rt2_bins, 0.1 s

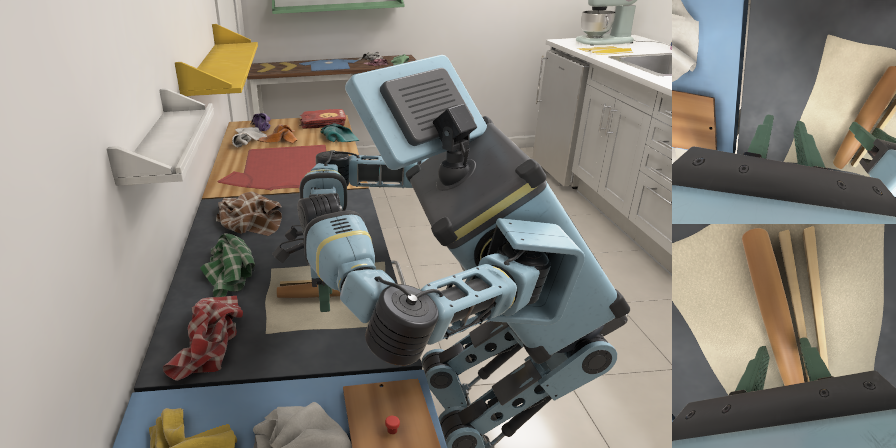R 453 -13 840, 1 -2 -100, -4 -100 2, 44. L 466 169 918, 0 0 -100, 0 -100 0, 30. Base. Camera 476 1124 1600, -4 -88 -46, -100 7 -4

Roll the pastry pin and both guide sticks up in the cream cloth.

0 128 127 135 128 128 128 149 118 122 127 128 128 128 185 128 128 128
